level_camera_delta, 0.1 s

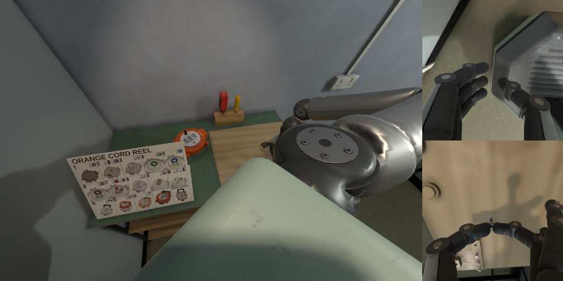R 317 667 421, -1 100 3, -21 -4 98, 2, tips 0 -12 129, 23 82 144, 0 8 131, -23 82 143. L -249 1104 -231, 0 100 1, 69 -1 72, 13, tips 0 17 145, 23 -15 147, 0 -15 147, -23 -15 147. Base. Head -46 52. Camera 1539, 0 79 62, 100 0 0

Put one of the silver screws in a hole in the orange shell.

R449496513499502500498t500504498i500500500m500494496r500498501 L500500500500500500501t500500500i500499500m500499500r500499500 B500500500
